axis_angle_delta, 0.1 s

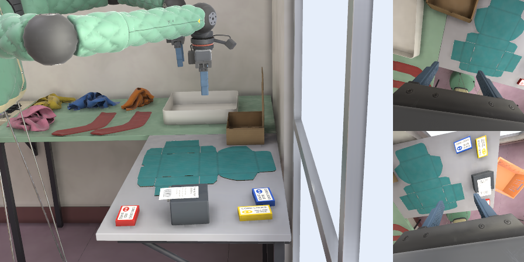R 832 -208 353, 0 1 -100, 0 -100 -1, 70. L 734 265 346, 5 0 -100, 0 -100 0, 90. Base. Camera 861 -1735 736, -4 95 -32, 100 2 -5

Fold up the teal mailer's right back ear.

right position: -0.3 2.1 -3.9; rotation: 0.94 0.34 0.02 0.6
left position: 0.6 -3.3 -4.4; rotation: 0.11 -0.99 -0.01 1.3
base: 0.0 0.0 0.0
